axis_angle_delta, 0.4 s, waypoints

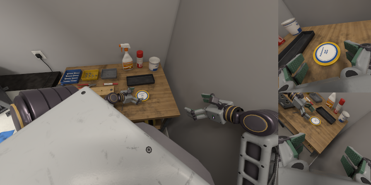R 463 -17 253, 31 67 -68, 95 -28 15, 112. L 433 345 57, 83 -25 -49, -29 -96 -1, 112. Camera 81 47 699, 47 38 -80, 62 -78 0

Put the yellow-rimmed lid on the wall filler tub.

right position: 0.0 0.0 0.0
left position: 2.6 -0.9 -2.7
